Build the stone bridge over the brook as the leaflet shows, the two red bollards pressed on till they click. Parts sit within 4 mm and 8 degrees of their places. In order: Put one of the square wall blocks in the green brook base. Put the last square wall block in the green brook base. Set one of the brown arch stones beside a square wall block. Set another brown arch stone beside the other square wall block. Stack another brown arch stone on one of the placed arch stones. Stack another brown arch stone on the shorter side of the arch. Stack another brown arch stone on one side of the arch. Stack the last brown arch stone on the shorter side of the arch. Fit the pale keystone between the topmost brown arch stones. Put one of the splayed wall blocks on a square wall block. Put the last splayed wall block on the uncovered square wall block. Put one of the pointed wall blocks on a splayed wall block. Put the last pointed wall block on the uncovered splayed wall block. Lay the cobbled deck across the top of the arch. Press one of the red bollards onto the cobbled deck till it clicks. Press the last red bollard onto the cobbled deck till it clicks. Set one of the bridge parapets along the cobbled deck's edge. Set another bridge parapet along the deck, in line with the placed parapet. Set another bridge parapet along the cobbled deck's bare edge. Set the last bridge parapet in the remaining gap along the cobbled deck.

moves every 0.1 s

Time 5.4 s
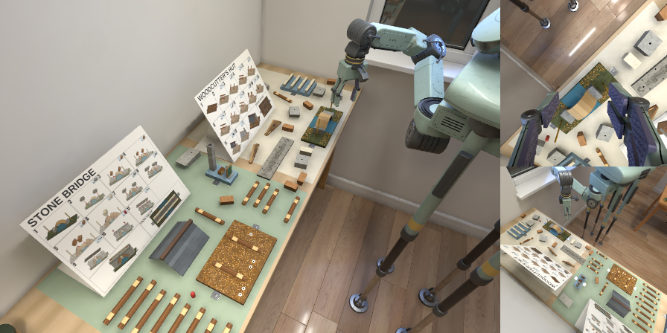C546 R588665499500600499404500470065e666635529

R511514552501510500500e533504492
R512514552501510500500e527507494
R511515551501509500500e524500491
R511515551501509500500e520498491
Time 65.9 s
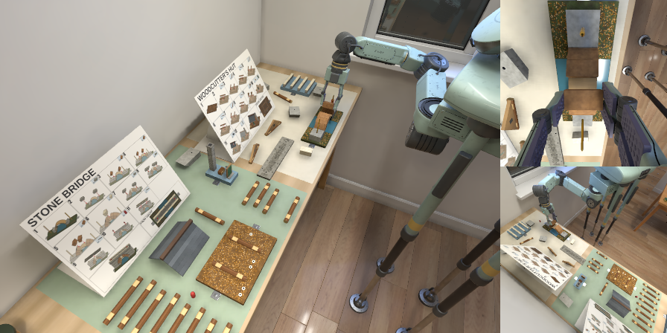C546 R583691528490598481589500455047e677653531

hold
R500508501
R500515501499501500500
R500518501
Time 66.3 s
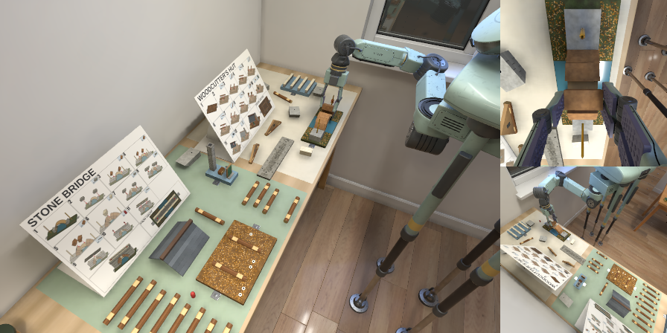C546 R583695528490598480589500454047e677654532

R500516501500500500500
R499511500
R499506500
R499503500
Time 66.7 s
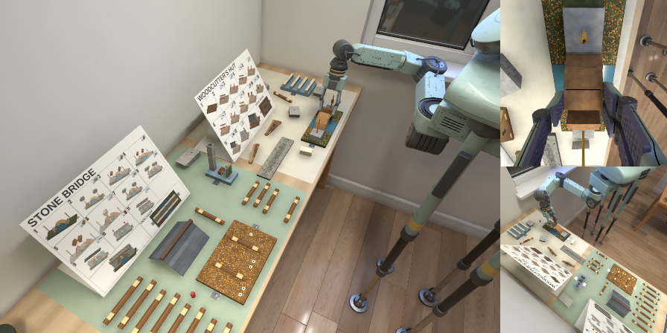C546 R583699528491598481589500455047e677656532

R499502501500500500517
hold
R500501500
hold
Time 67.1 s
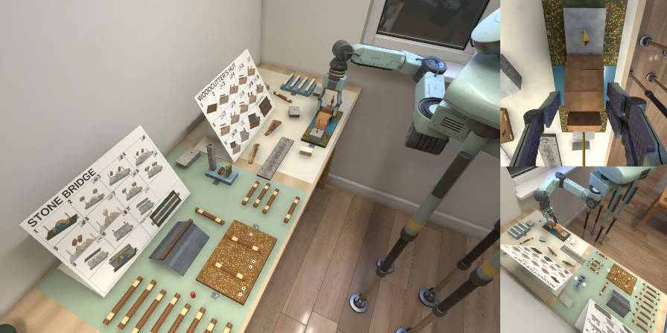C546 R583699529491598481589500455064e677657532

hold
hold
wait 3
R498486497
R496473493501500499500
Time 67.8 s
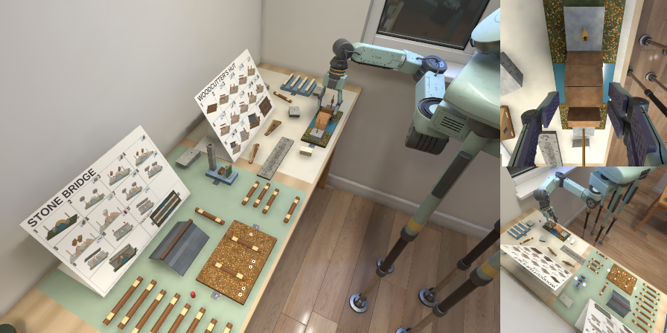C546 R583696528490598481589500455064e677656532

R489470480503499499500
R483478468504498498500
R478489459504497498500
R477497457504496498500
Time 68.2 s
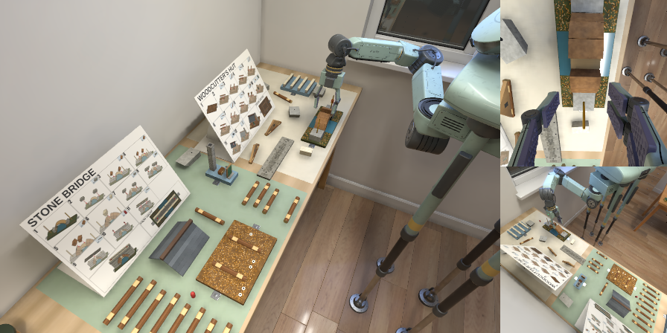C546 R575688514494599486591500458064e669646532

R477504456505496498500e466488504
R476508456505496498500
R477511457505497498500
R477512457505497498500
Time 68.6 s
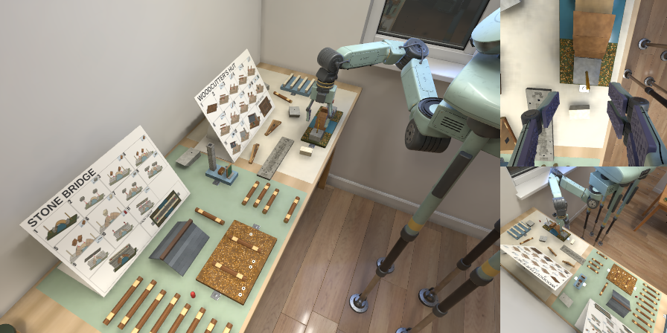C546 R566691496498600494593500462064e653640533

R478513458505497498500
R478514459504497499500
R482516466503498499500
R486516473502498500500e468502496
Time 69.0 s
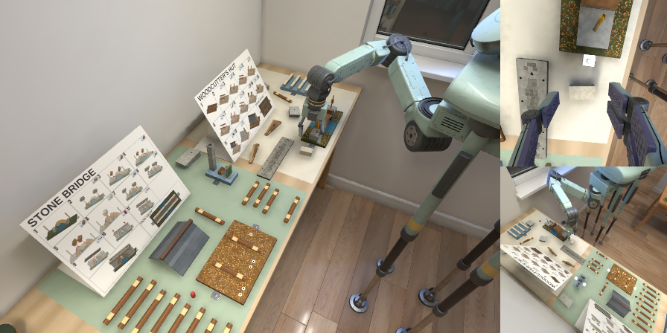C546 R557698481500600500594500466064e634635531

R492510486e484504499
hold
hold
hold
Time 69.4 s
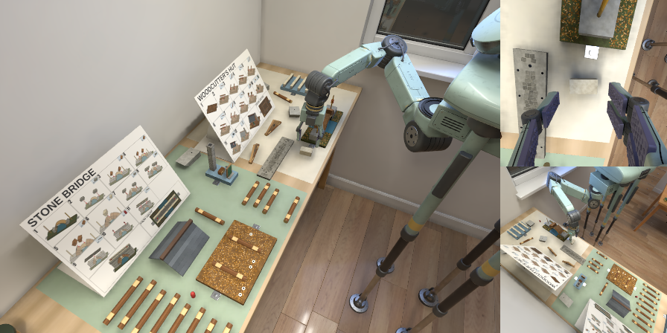C546 R556699478500600500594500466064e630636530

R500509500
R500518500
R500523500
R500523500
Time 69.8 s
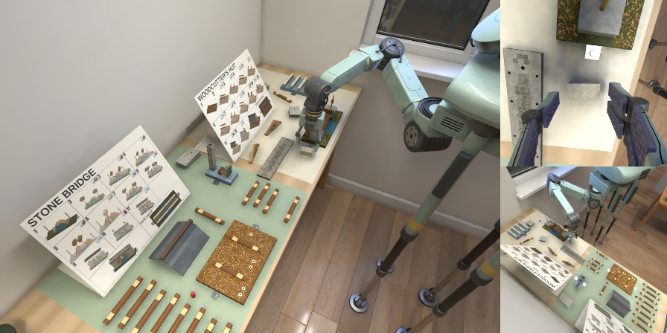C546 R556707478500600500594500466064e630638531

R500522501
R500518500500500500474
R500511500
R500505500
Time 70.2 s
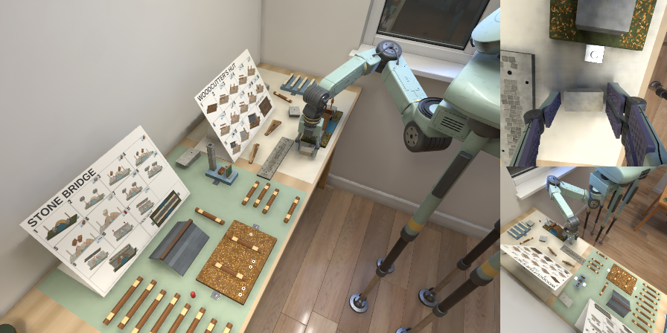C546 R556713478500600500594500466057e628641532

hold
hold
R500500500
hold
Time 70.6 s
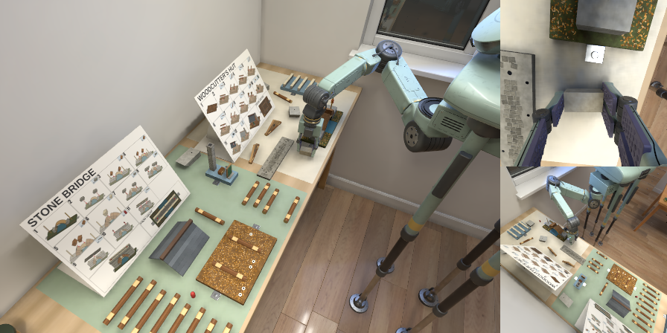C546 R556713478500600500594500466047e628641532

hold
hold
R501483501
R502466503500501500500
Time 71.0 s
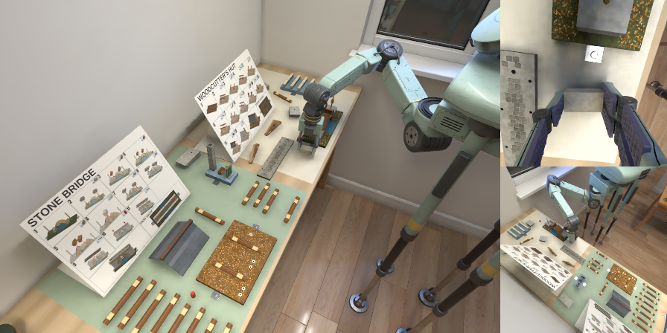C546 R556709479500600500594500466047e629640531

R505453509500502500500e515484497
R508450515500503499500
R512451522500503499500
R516454528500503500500
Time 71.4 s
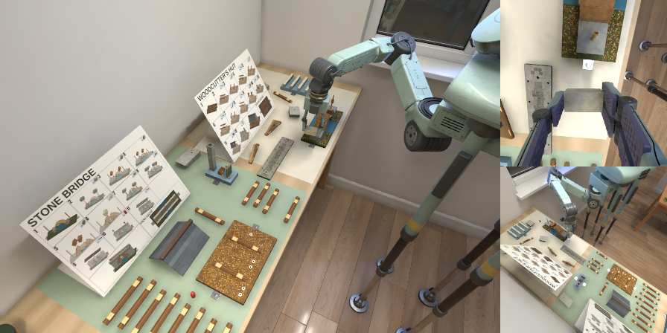C546 R560689486500600500593500463047e637633530

R520464536500503500500
R523473543500504499500e538502502
R525487546500504499500
R527498548500503499500
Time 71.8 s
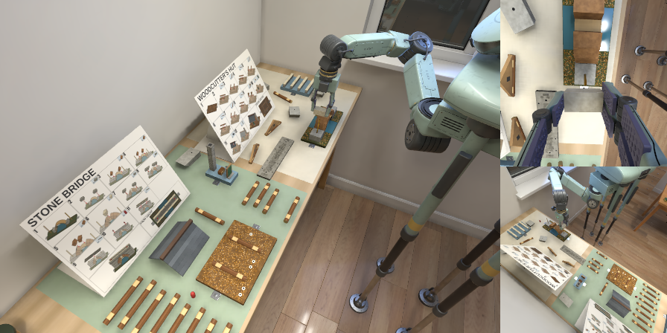C546 R570679503500600500591500458047e653633530

R527508549500503500500
R526515547500503500500
R521521537
R515522526501501499500
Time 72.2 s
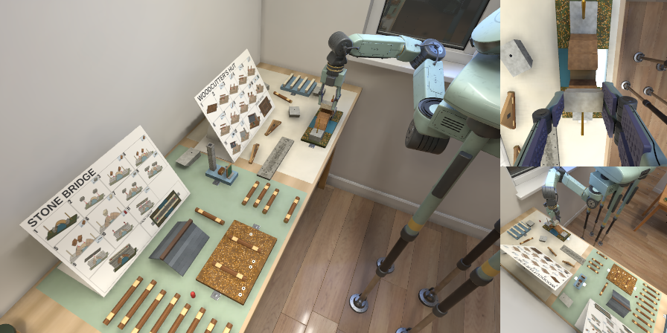C546 R580686521500600499589500455047e667640531

R507515513
R502506505
R500500500
hold
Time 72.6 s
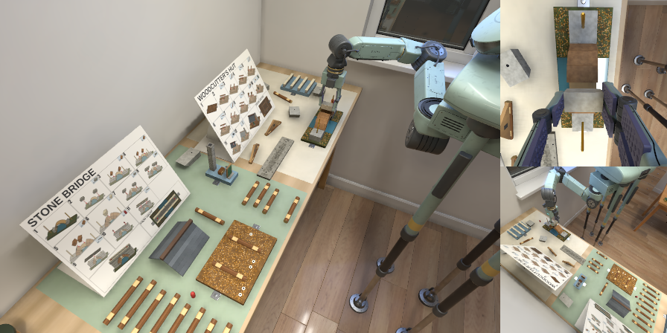C546 R581688523500600500589500455047e670641531

hold
hold
R500508501
R500516501e501511503
R500520501
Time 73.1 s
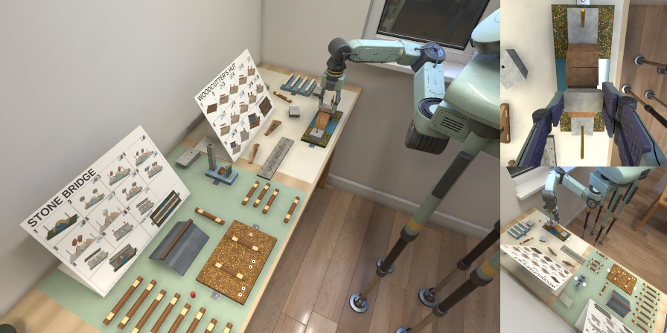C546 R581693523500600500589500455047e670643531

R500518500
R499512500
R499507501
hold
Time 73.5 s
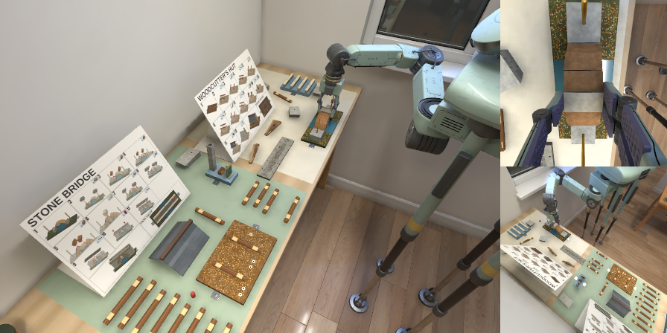C546 R580697523500600500589500455047e670646532

R500501500500500500517
hold
hold
hold
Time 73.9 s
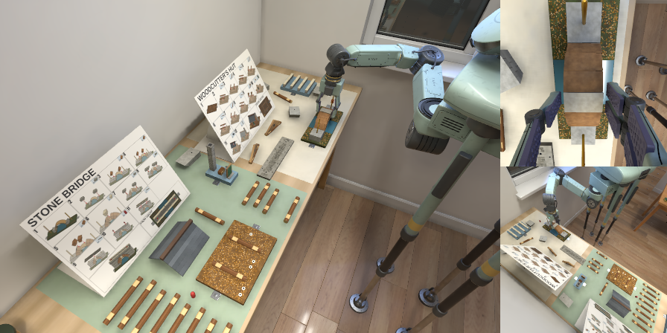C546 R580697523500600500589500455059e670646532

hold
hold
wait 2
R500484505
R501470513
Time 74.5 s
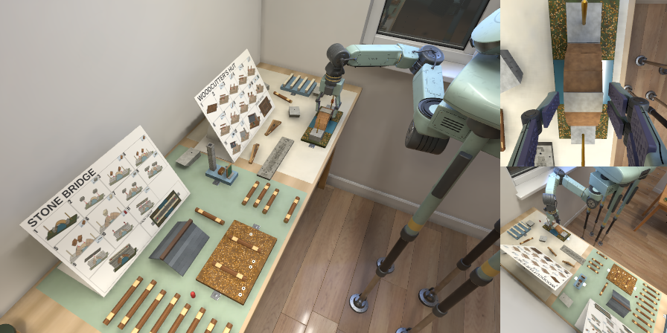C546 R580696524500600500589500455064e670645532

R502466530
R504475544
R504485555
R505492557500499500496
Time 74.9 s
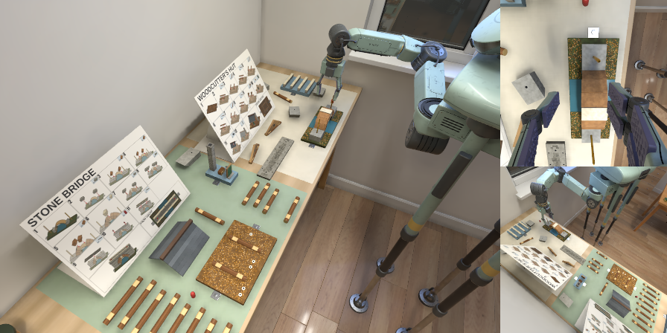C546 R582684540500600499589500455064e670642531

R505498558
R504503558e491509505
R504508558
R505512557501499500500
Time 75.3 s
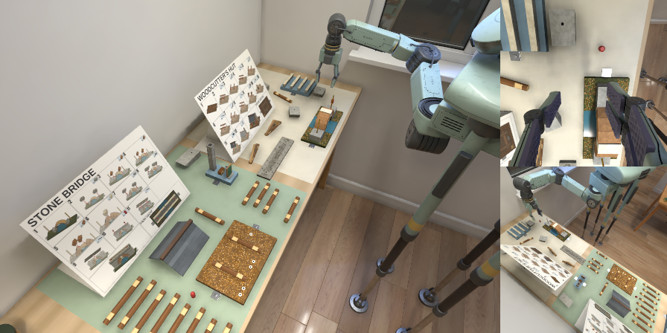C546 R584685564500600498590499456060e666645533

R505517556
R504522552
R503528543
R502529530
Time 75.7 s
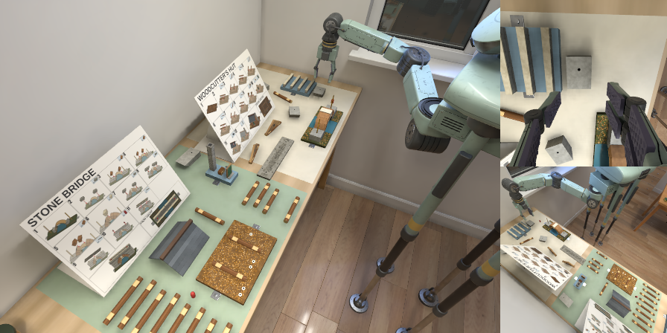C546 R586693585500600498590499457060e658649535

R501520515
hold
hold
hold
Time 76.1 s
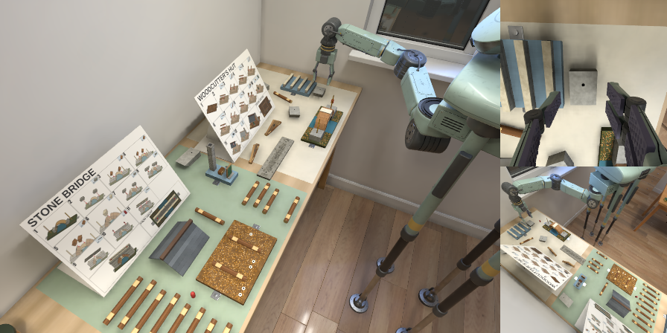C546 R586698589500600499590500457060e657652536

R499509500
R499518500
R500524500
R501523501
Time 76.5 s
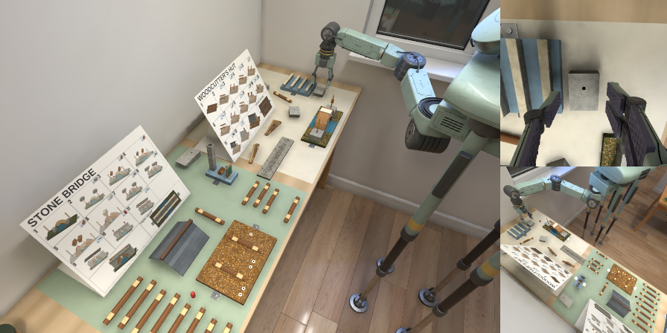C546 R586704589500600499590500457060e658655536

R501522501
R500518500500500500478
R499511499
R500505500
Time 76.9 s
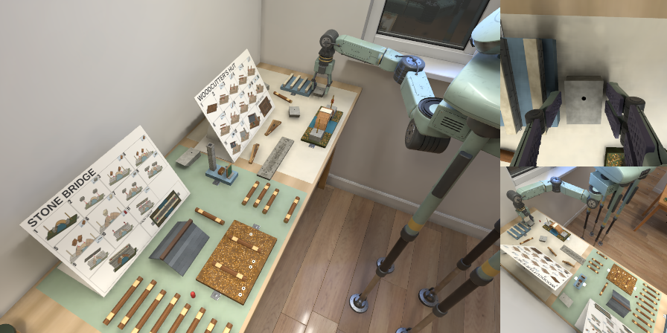C546 R586711589500600499590500457056e659658536

R500501500
hold
hold
hold
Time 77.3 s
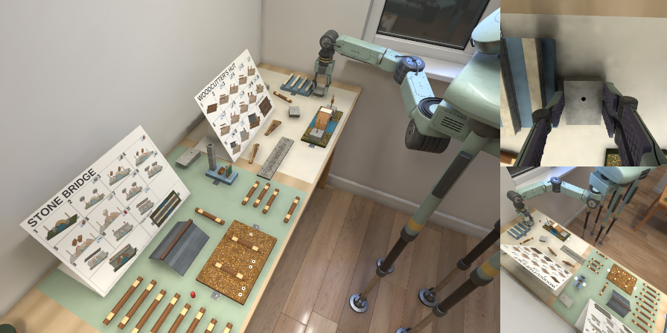C546 R586712589500600500590500457047e659658536

hold
R500483498
R501465495
R502452487
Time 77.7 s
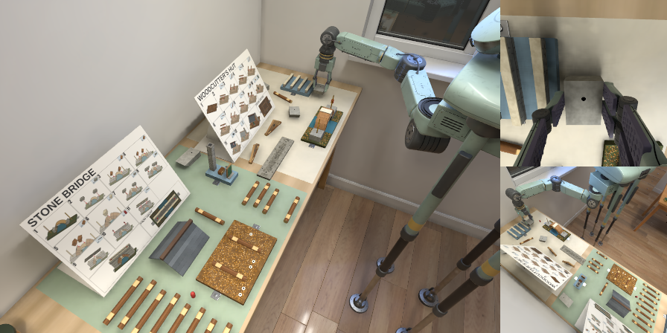C546 R586705588500600500590500457047e659655536

R503451477
R503453468500500500500
R505458461500501500500
R506466454e522472487
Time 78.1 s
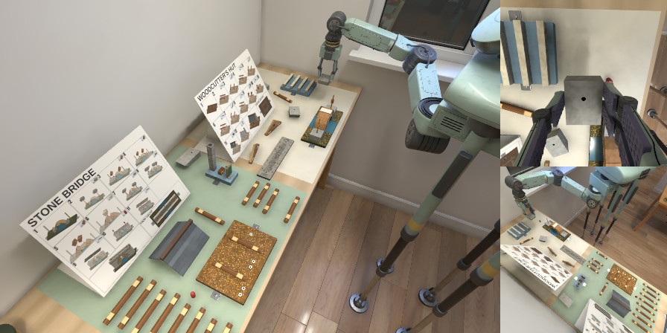C546 R587686576500600501590500456047e665645533

R506473448499501500500e523473486
R506483446
R507491445
R506503454
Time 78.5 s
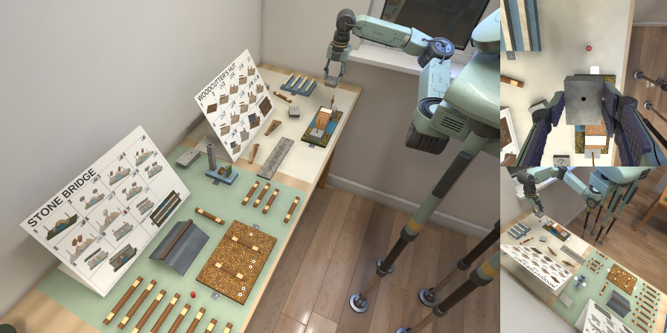C546 R590678554500600501589501455047e674636528

R505511464499501500500
R502510480
hold
R500501499
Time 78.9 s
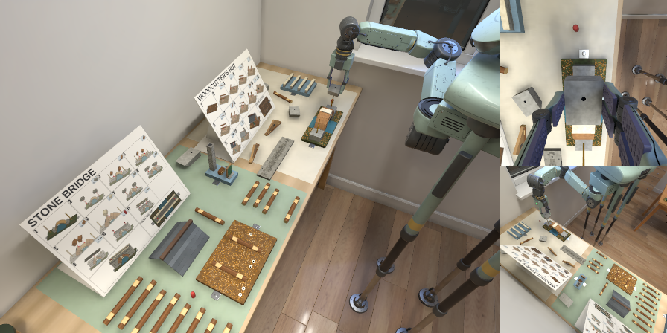C546 R591681544500600500589500455047e678637526

hold
hold
R500504501
R500507501
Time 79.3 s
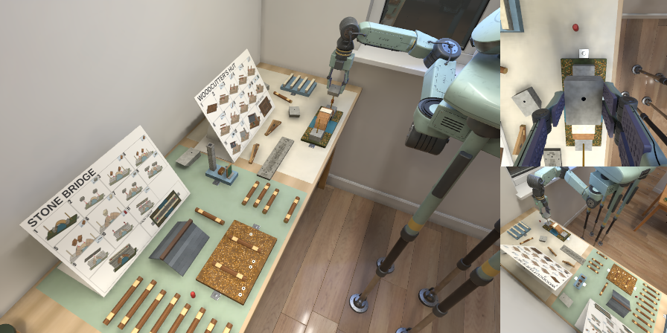C546 R591681544500600500589500455047e678637526

R500509500
R500510500
R500513500
R500518500
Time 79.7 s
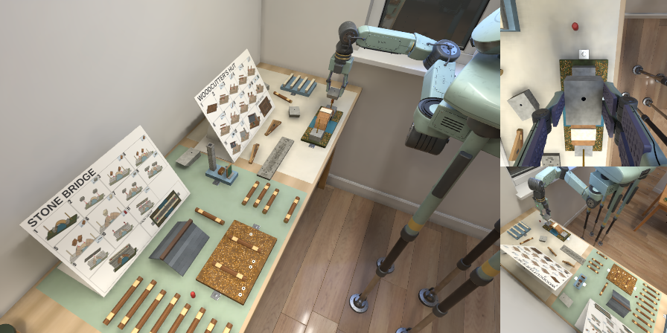C546 R591686544500600500589500455047e679639527

R500527500
R500533500
R500533500
R500528500
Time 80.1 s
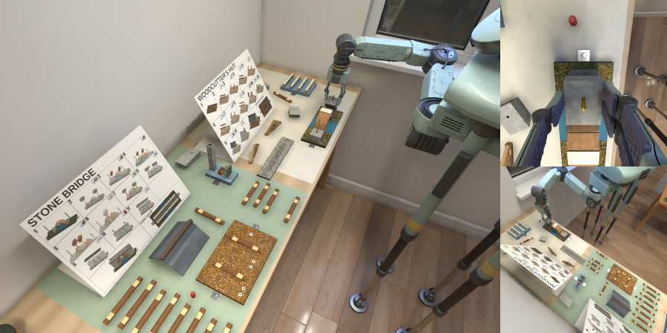C546 R591698544500600500589500455047e680644528

R500515500
R500505500500500500517
hold
hold
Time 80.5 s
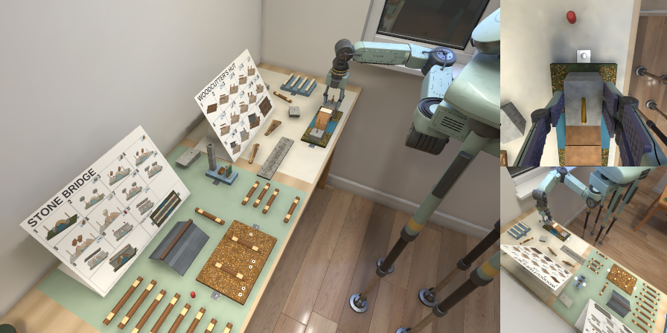C546 R591703545500600500589500455052e680646529

hold
hold
hold
hold
hold
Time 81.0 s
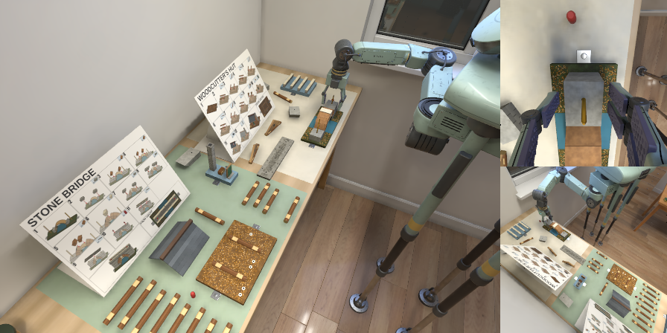C546 R591703545500600500589500455065e680646529

R500483500500499500500e499496499
R498466500500498500500
R488456500500495500500
R477457501500491500500
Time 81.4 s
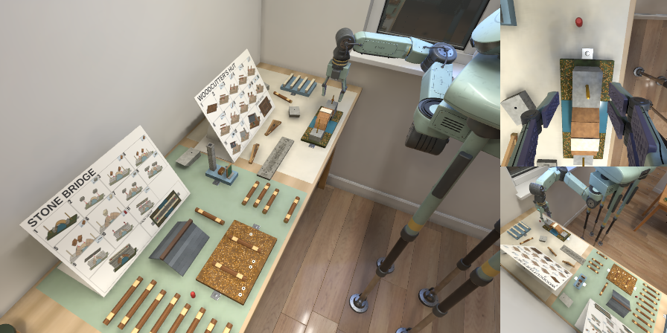C546 R588689545500600500591500459065e678642528

R462470501500488500500
R453489502500486500500
R448508502500485500500
R450521502500485500500
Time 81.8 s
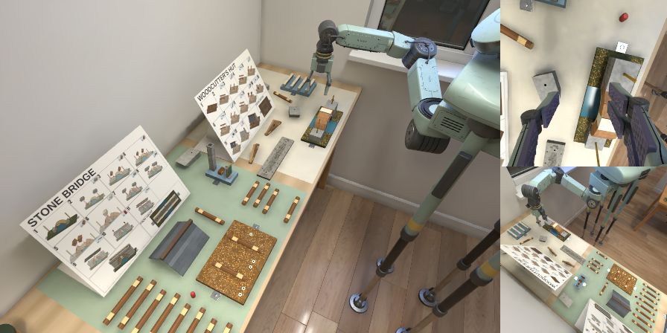C546 R572685545500600500597500475065e660639532

R452530501500485500500
R456533502501487501500
R462533502501489501500
R472529501501493501500
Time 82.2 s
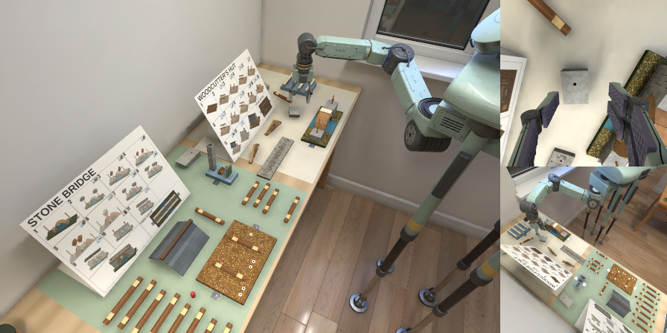C546 R552698546500600500600500496065e643645535

R484519500500496501500
hold
hold
hold
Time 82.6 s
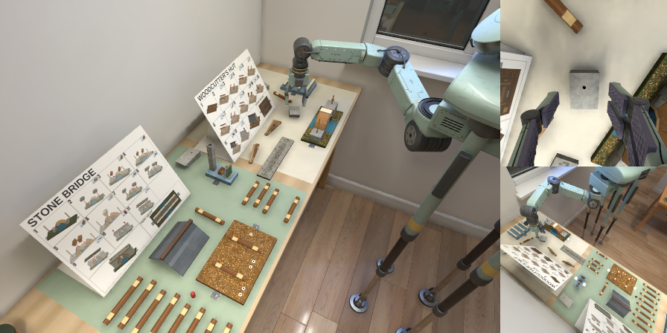C546 R550701546500600500600500498065e639648535

hold
R500509501
R501518501
R501524501
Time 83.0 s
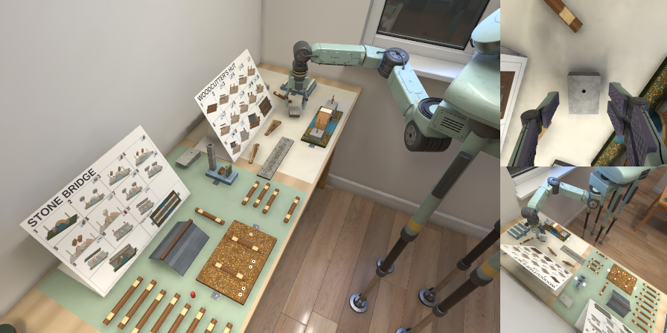C546 R550706546500600500600500498065e640650536

R500523500
R500522500
R500519500501500500473
R500511500
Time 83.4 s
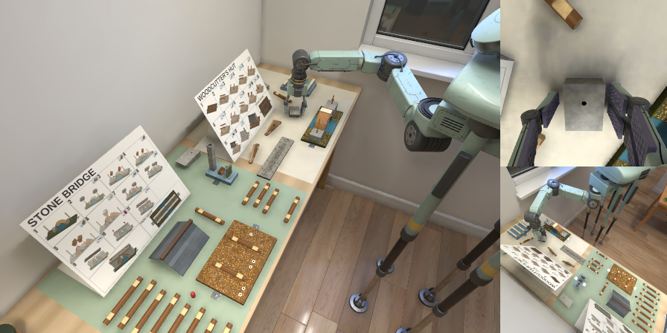C546 R550715546500600500600500498063e640654536

R500505500
hold
hold
hold
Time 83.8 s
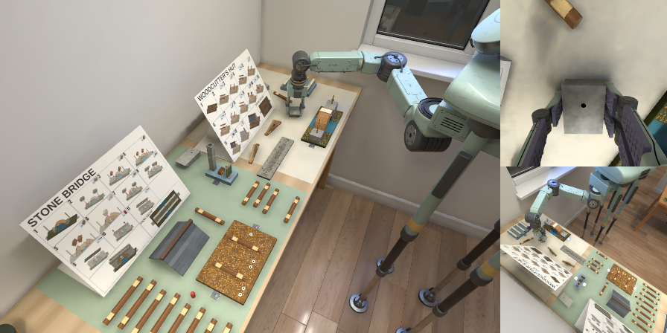C546 R550715546500600501600500498048e640654536

hold
hold
R501487499499497500500e500498500
R501476498500493500500e500493499
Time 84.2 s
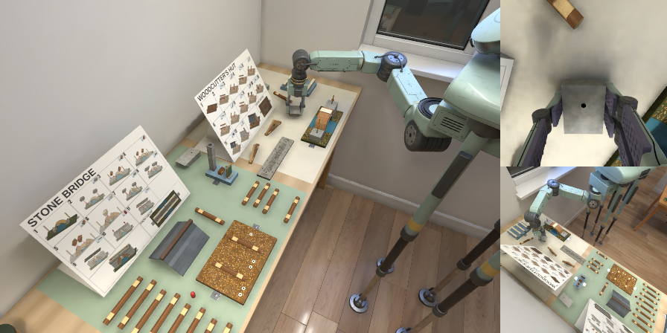C546 R550714546500600500600500499047e640654536

R503472495500487500500
R504477491500483499500
R504480490500480499500
R504483489500480500500
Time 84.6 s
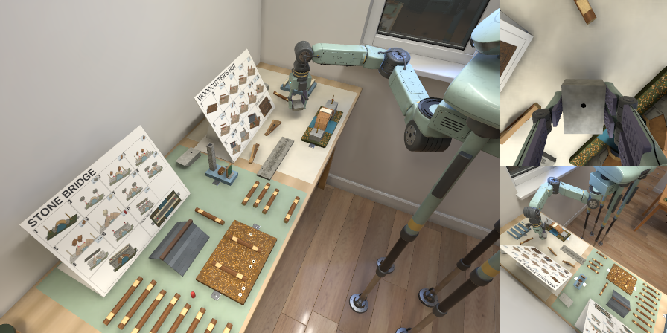C546 R552703543500600500597500525047e641650536

R505486489500480500500
R505487489500480500500
R504488490500481500500
R504488490499481500500
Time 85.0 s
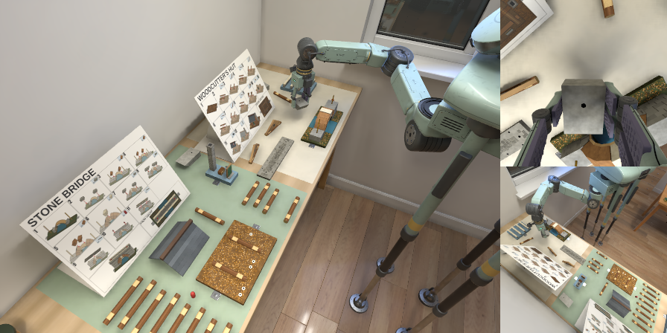C546 R553698538500600501586500551047e643648535

R505490490499480500500
R505490490500480500500
R504491490500481500500
R504490490500481499500
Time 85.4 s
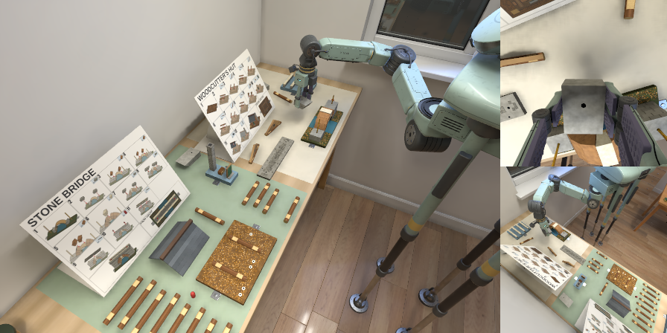C546 R555694534499600500568500573047e645647535

R504491490500480499500
R504491490500481500500
R504492490499481500500
R504492490499481500500e504495499
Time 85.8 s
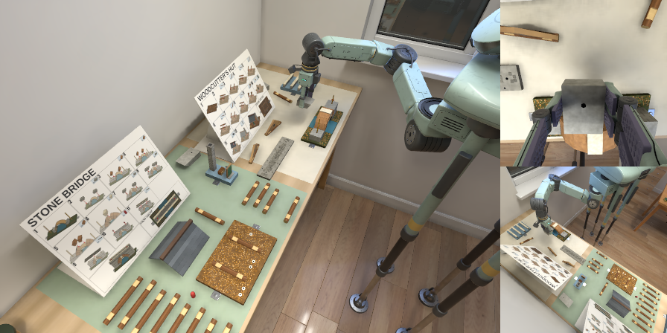C546 R557690530500600500545500589047e646646535

R504492490500480500500e505487497
R505492490500481500500e505488497
R505492490500481500500
R504493491500481500500
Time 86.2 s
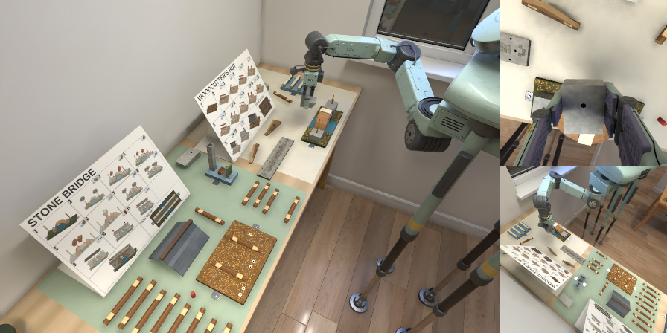C546 R559687526499600500519500598047e647643534

R504492490500480500500
R505493489499480500500
R505493489499481500500
R505493489500481500500e503493498
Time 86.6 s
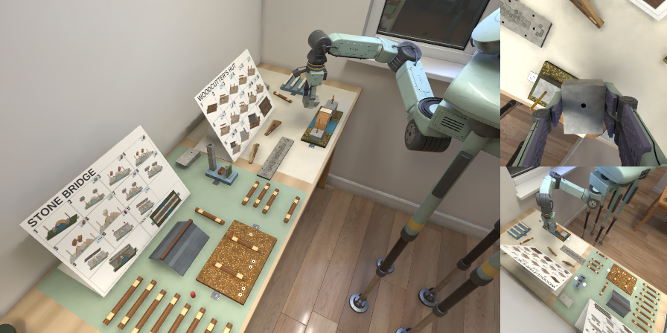C546 R561684521499600499490501600047e648643534

R505493489500481500500e505485495
R505493489500481500500
R505493489500481500500
R505494488500480500500
